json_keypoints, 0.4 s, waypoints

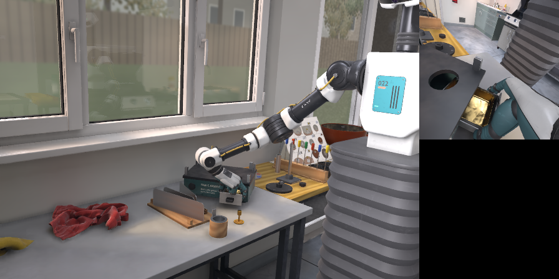R 119 -587 815, -29 -18 -94, -57 82 2, 81, tips 16 -3 124, 23 95 127, 7 92 126, -10 43 56, -22 42 51. Base. Camera 1185 492 1394, -63 -74 -22, -77 64 4
{"arm": {"points": [153.9, -565.3, 927.4, 148.2, -628.2, 813.4, 90.0, -545.1, 815.7], "thumb": [15.7, -3.1, 124.3], "index": [22.9, 95.0, 127.3], "middle": [6.6, 91.8, 125.5], "ring": [-9.9, 43.0, 55.6], "little": [-22.0, 42.0, 50.6]}, "base": [0.0, 0.0, 0.000]}

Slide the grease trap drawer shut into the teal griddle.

{"arm": {"points": [133.7, -579.1, 926.5, 122.9, -636.9, 813.3, 73.1, -565.8, 815.0], "thumb": [19.8, 31.2, 123.4], "index": [21.4, 86.5, 128.2], "middle": [6.6, 74.5, 123.3], "ring": [-10.3, 42.4, 55.8], "little": [-21.4, 41.6, 50.7]}, "base": [-0.2, 0.1, 0.000]}
